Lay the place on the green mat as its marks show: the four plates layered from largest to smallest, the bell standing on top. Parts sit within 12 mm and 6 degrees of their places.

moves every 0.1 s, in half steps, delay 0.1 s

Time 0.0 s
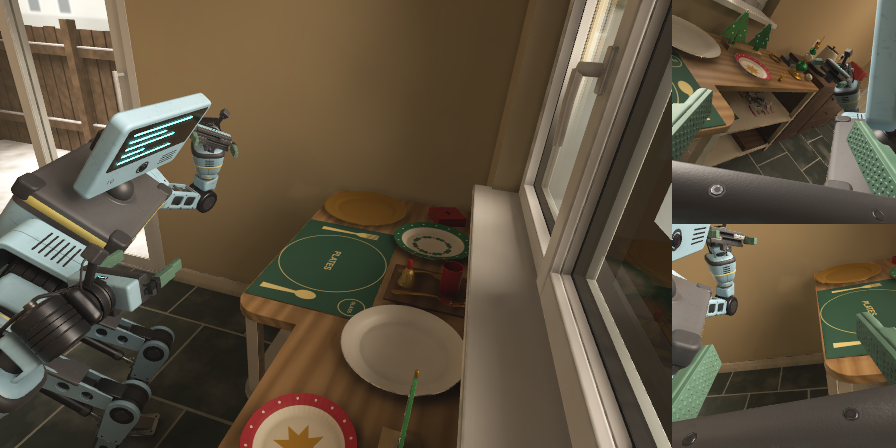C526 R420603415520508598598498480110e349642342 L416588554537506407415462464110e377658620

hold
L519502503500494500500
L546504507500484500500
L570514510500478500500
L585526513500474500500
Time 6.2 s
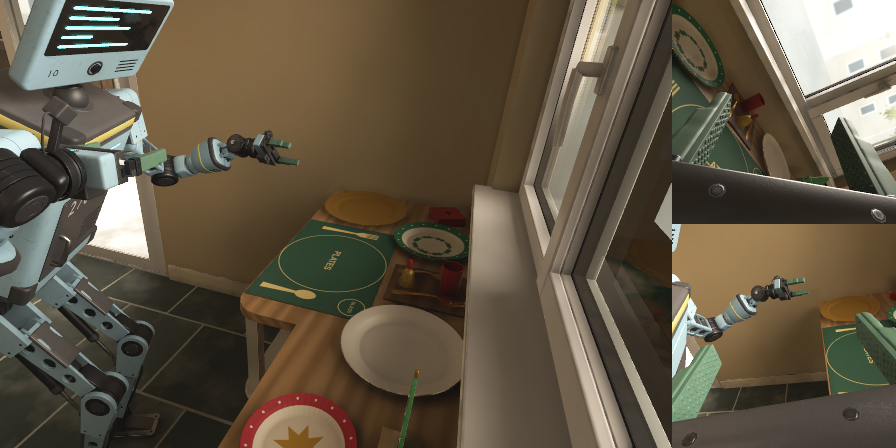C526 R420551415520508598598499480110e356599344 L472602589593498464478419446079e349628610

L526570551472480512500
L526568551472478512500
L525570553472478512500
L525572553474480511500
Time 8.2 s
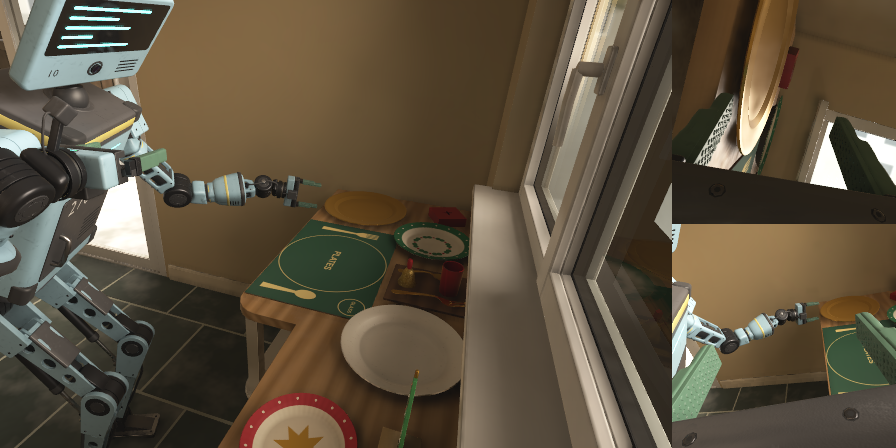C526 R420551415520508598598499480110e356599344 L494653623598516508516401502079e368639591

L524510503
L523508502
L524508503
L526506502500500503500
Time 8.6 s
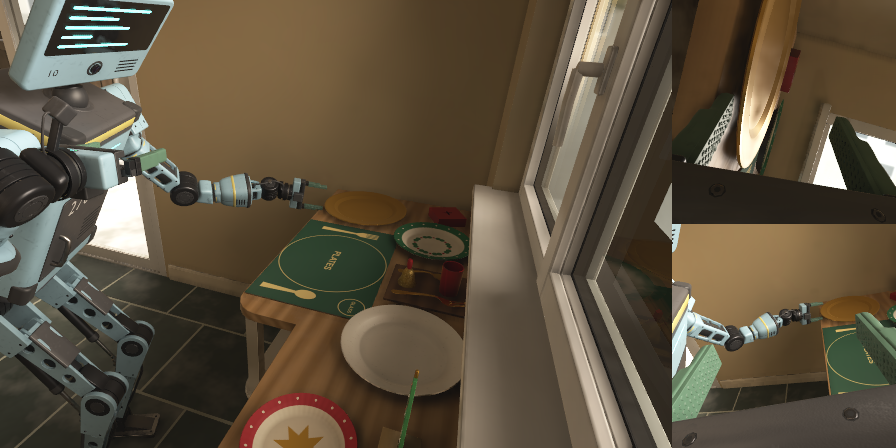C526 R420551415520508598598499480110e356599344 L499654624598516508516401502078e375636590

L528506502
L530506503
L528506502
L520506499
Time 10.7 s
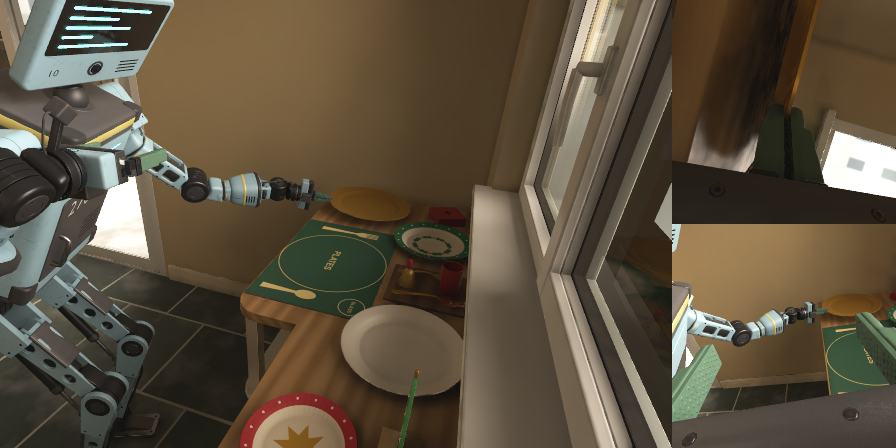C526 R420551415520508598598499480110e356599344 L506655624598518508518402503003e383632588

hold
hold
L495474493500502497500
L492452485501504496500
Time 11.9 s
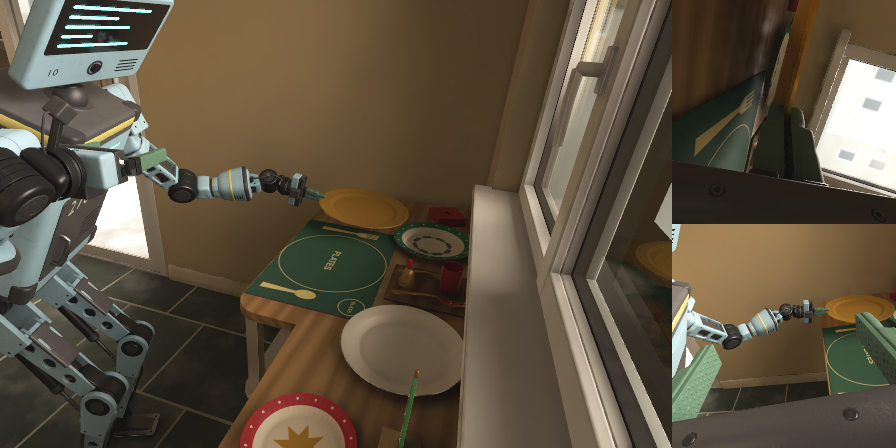C526 R420551415520508598598499480110e356599344 L498644598595518477518402497003e370636593

L472498412500534497500
L471498411500534497500
L471498413499534499500
L471500413499534499500
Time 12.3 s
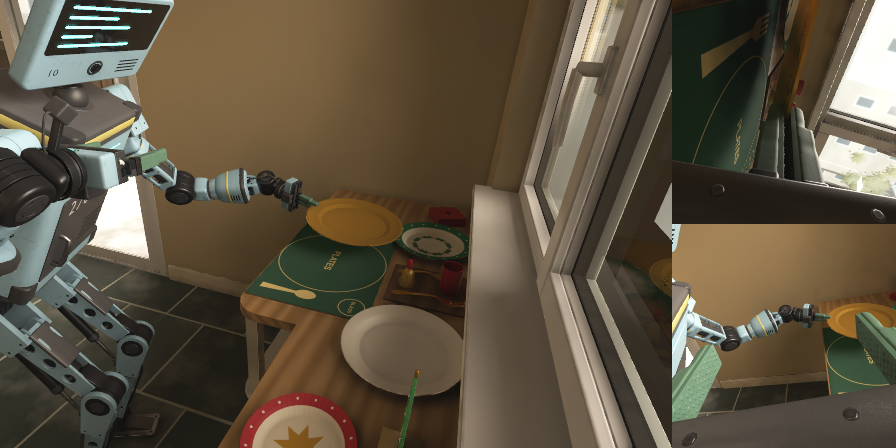C526 R420551415520508598598499480110e356599344 L491644576584519449517402491003e369638592

L470498412499534499500
L470500415499532499500
L476502429499522499500
L481504447500514497500e499512480
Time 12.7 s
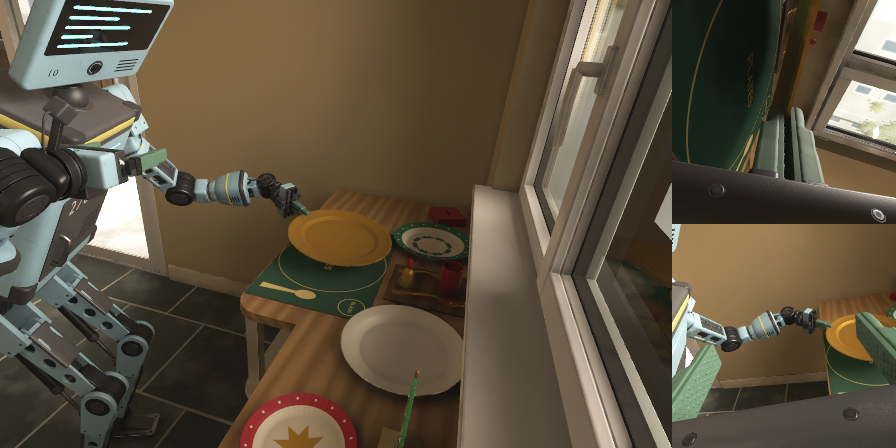C526 R420551415520508598598499480110e356599344 L485645559570520431515402488003e370638591

L489502474
hold
L500498500496500499500
hold
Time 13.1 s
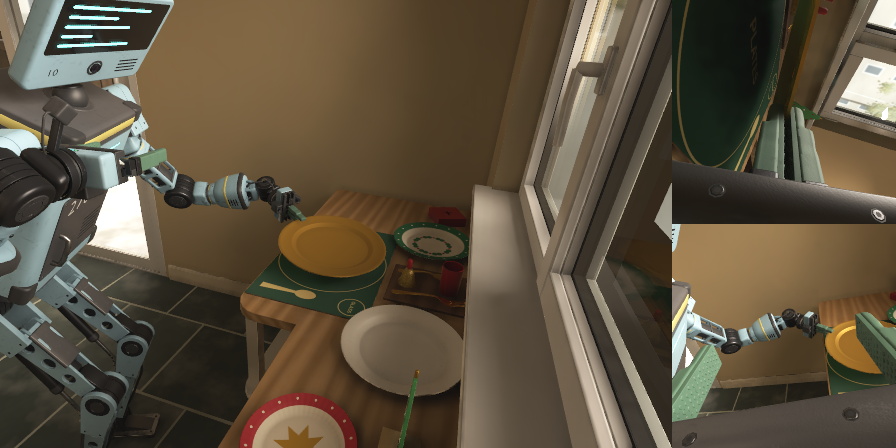C526 R420551415520508598598499480110e356599344 L483645552566520427514402486003e370639589

L500498500497500497500
hold
L500498500
hold
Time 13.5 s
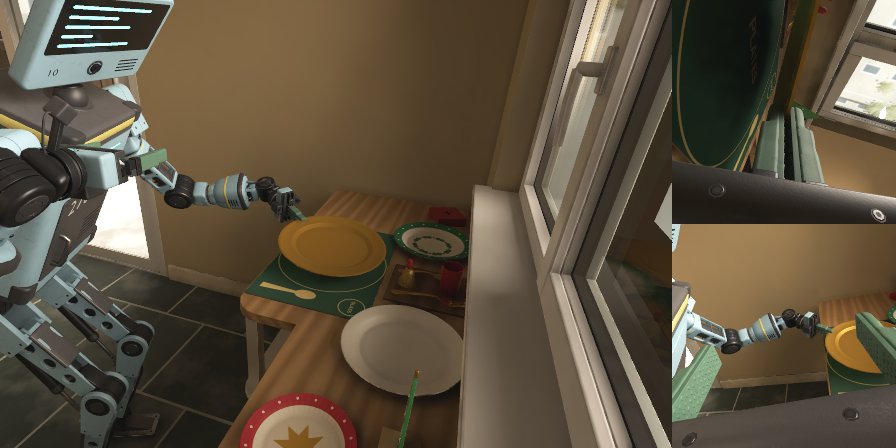C526 R420551415520508598598499480110e356599344 L483645552566519427514402487003e370639588

hold
hold
L501500501497500497500
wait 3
L503514497500500500500
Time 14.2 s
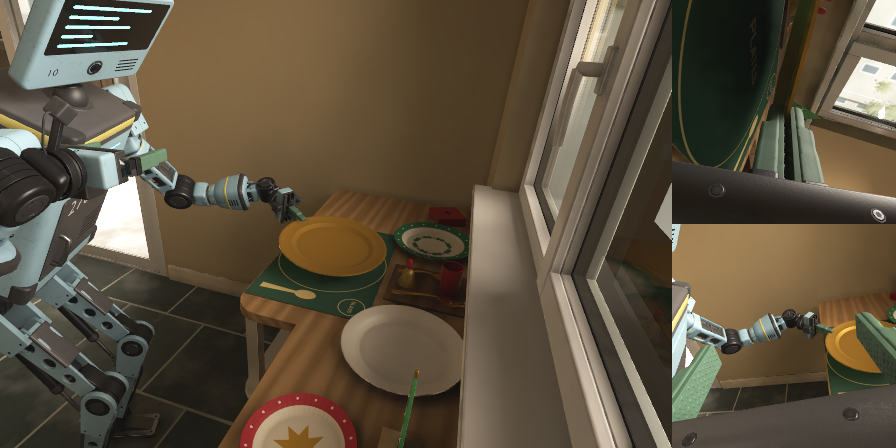C526 R420551415520508598598499480110e356599344 L483646552566519427514402487003e370639588

L505530494501500501500
L505534494501500501500
L504528496
L501514499
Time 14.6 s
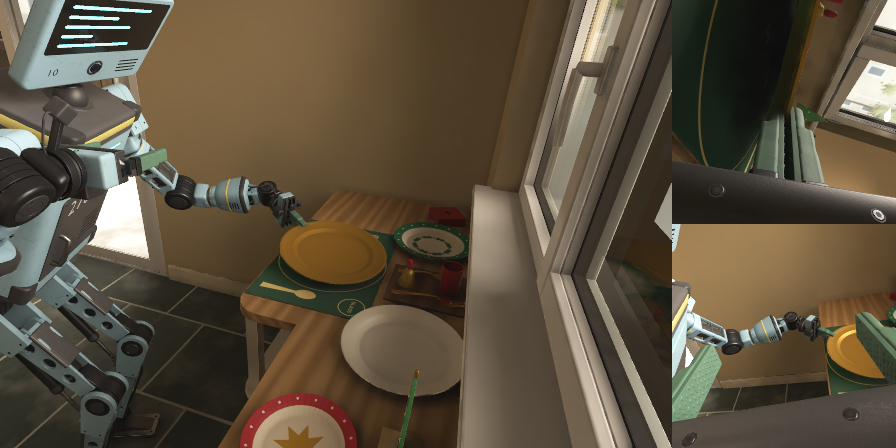C526 R420551415520508598598499480110e356599344 L484651551565521427515402485003e371640587

hold
hold
hold
L499500499500500500513
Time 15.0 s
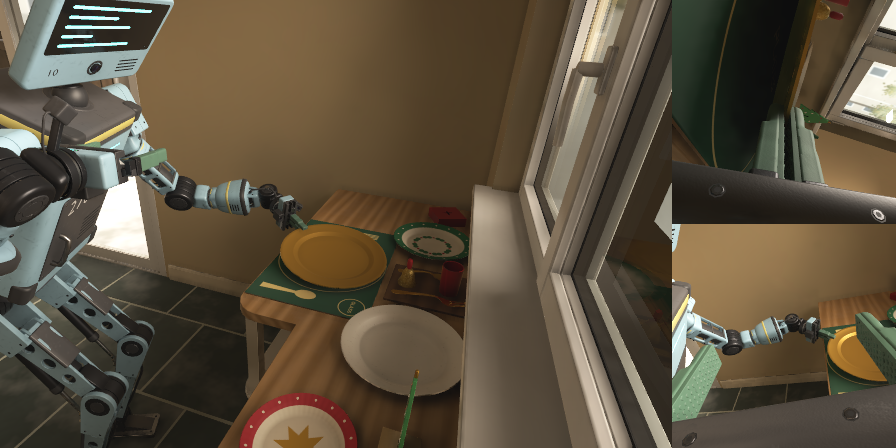C526 R420551415520508598598499480110e356599344 L484653551565522427515402485003e371640586

hold
L500498500
hold
L500500500500500500500
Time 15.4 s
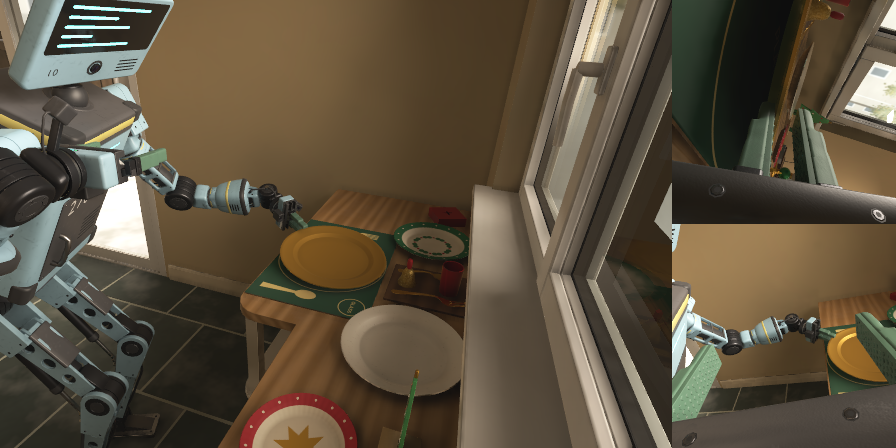C526 R420551415520508598598499480110e356599344 L484653551565522427516402485016e371640586

L500502500504500504500
L501506499510500509503
L501508499518500516500
L500512497523500519500
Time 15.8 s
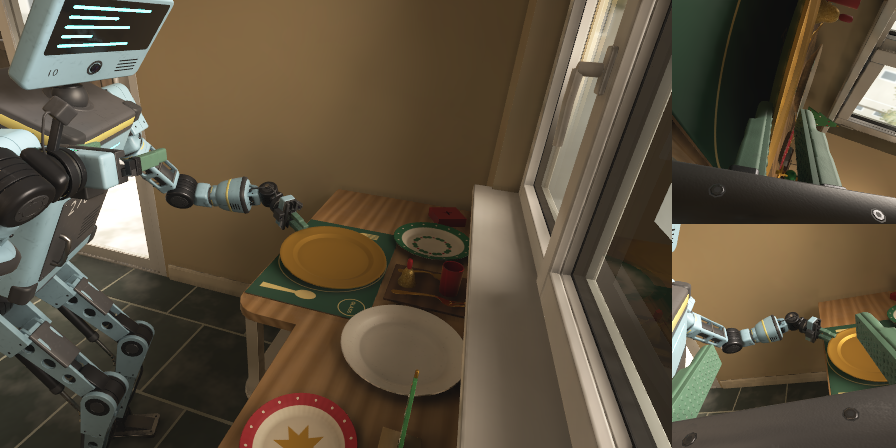C526 R420551415520508598598499480110e356599344 L484654551564529429521404479019e372639588

L501512499526500522500
L500514497526500524505
L501512499525500523500
L500512500525500523500
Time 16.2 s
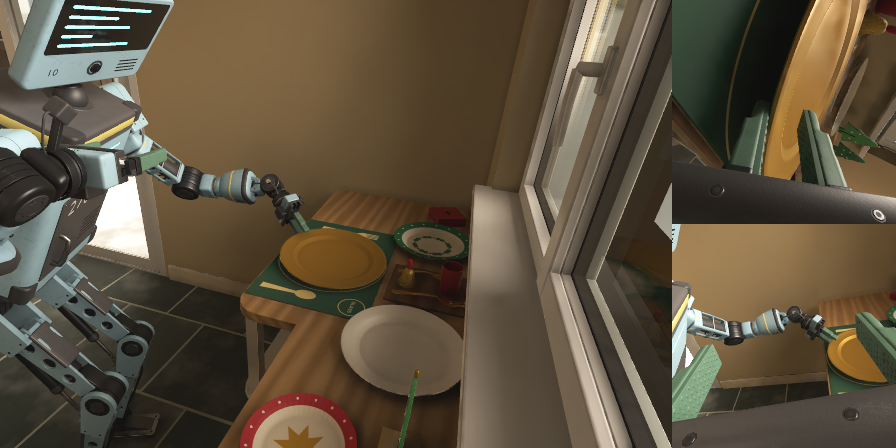C526 R420551415520508598598499480110e356599344 L484657551557553437536415462024e376633593

L499510501524500522500
L496508504520500516500
L488504513510500509500
L480494522504500504500
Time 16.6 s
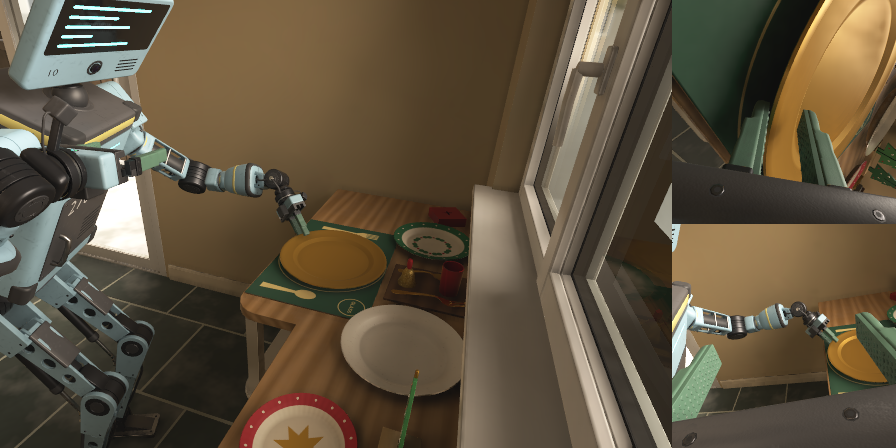C526 R420551415520508598598499480110e356599344 L483659552548570447548429449024e381627596

L477476525501502501500
L482458522
L486456515
L492464509
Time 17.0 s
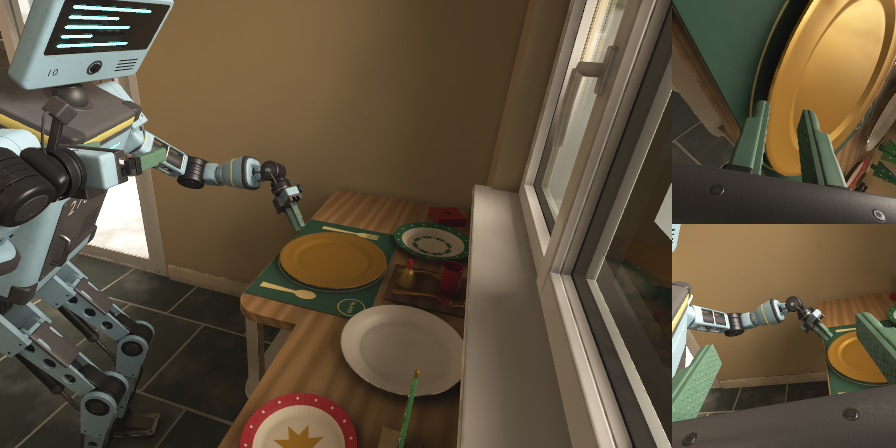C526 R420551415520508598598499480110e356599344 L479652557547571447548429448024e378625601

L496480504
L499494501
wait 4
L500502500
hold
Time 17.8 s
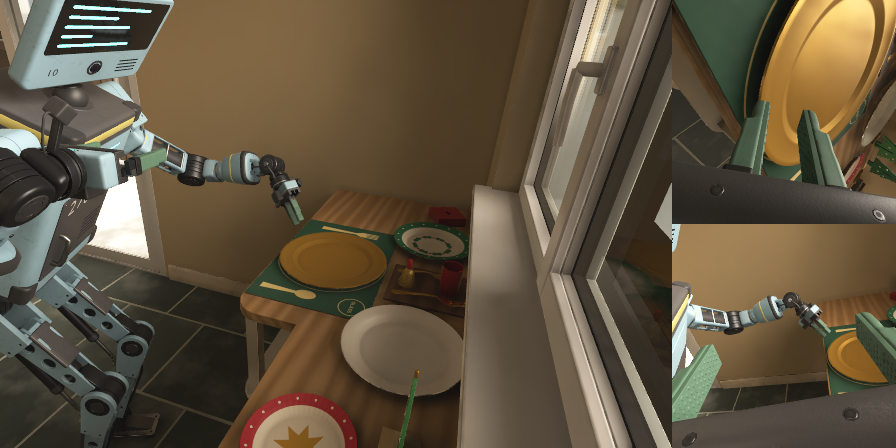C526 R420551415520508598598499480110e356599344 L479649557547571447548429448024e378624602

hold
hold
R513512501504504504496 L493482502500496500500
R526526502509510511487 L486460503500494500500
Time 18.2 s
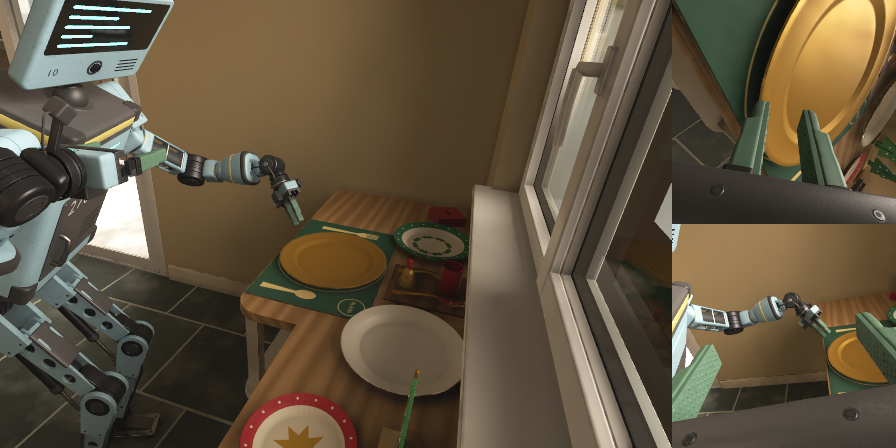C526 R421552415521507598598500479106e356600345 L478648557548571447548429449024e378623603

R537538501512516516500 L476440508500492500500
R547548502516520521492 L468428511500488500500
R552554502518520522500 L457426515500484500500
R554554503517520523491 L447428516500482500500e465482535
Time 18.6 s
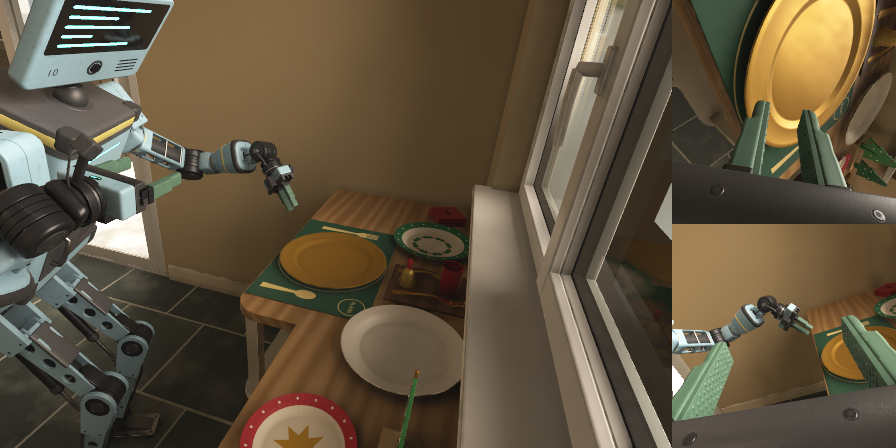C526 R429560416532501595594515469089e353605346 L473635559552570451552429452024e375620607

R554556503518522525500 L440440518499480501500
R554556501519522523491 L440454518499480501500
R554556501519522523500 L451468515500486500500
R557558501518522525492 L465480511500490500500
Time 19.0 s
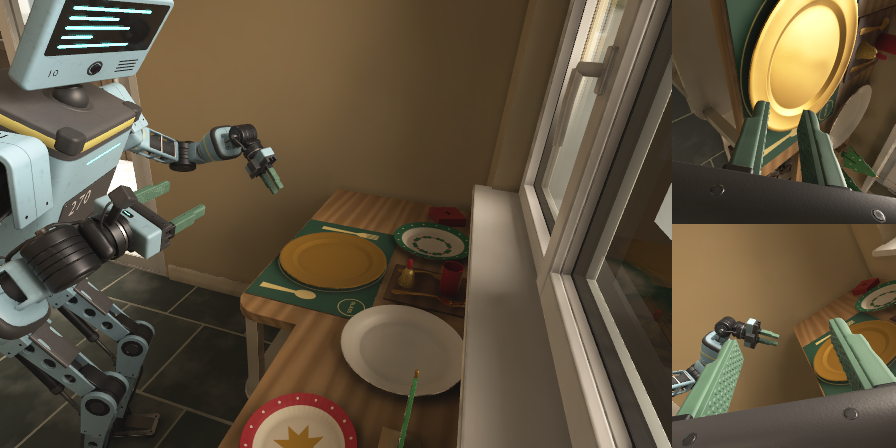C526 R441573416547495588583536458071e350610348 L460622563558571460559429461024e366616615

R554558501518522525500 L485492505
R554558501517522523493 L496498502
R557560501518522525500
R555556499518522525495 L500500500500500500500
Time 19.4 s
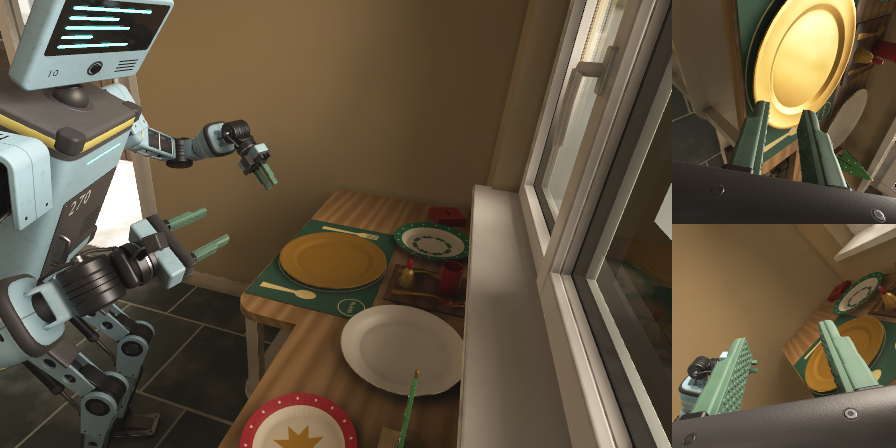C526 R453586417562494578567557452056e349611348 L456621564559571461560429463024e361614618

R552556499517522523500
R552560499517522523497
R552560499519522523500
R554560501519522523500
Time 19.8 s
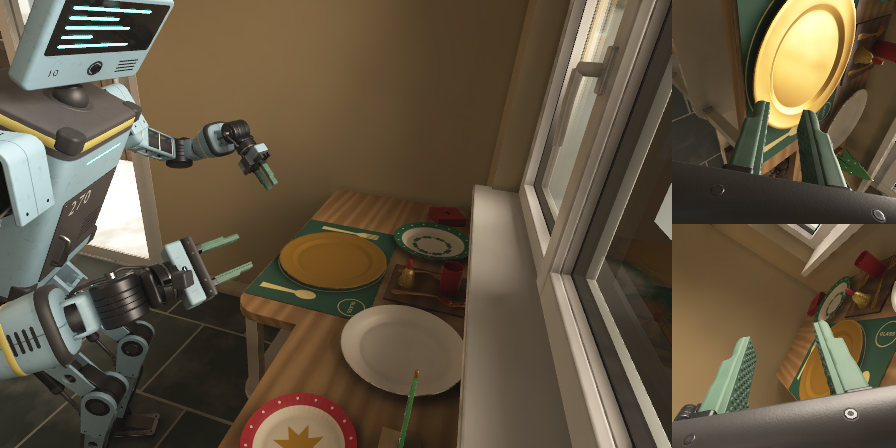C526 R465599417575496566547574451048e354608348 L456621564559571462560429463024e361614618

R554560501518520525500
R551560498518520525500
R551562498518522525500
R550564499518522525500
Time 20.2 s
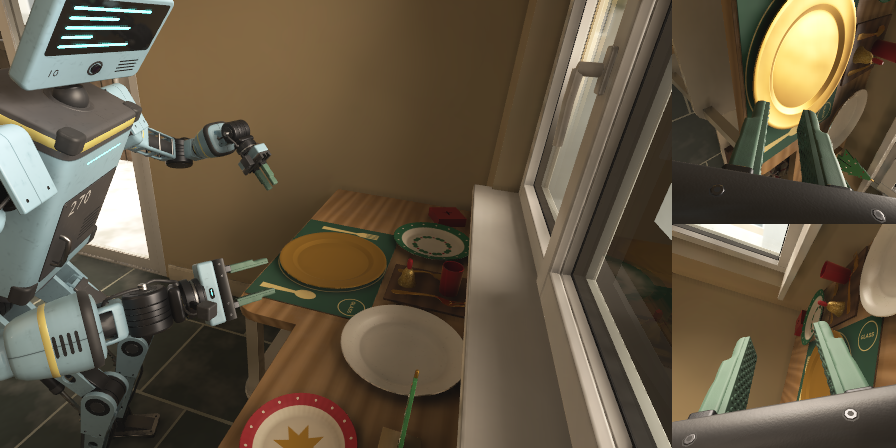C526 R478614417586503551522588459048e366604348 L456621564559571462560429463024e361614618

R550566499517522526500
R548566501517522526500
R548564501518522525500
R548564501518520525500
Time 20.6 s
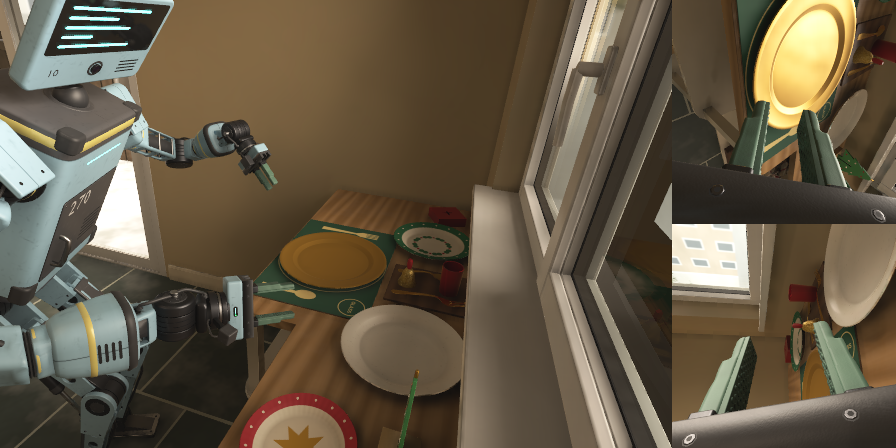C526 R488626417591512539501595468048e375604351 L456621564559571462560429463024e361614618

R548564501517520523500
R548562501517522523500
R545560501517520523500
R541554500516518521500
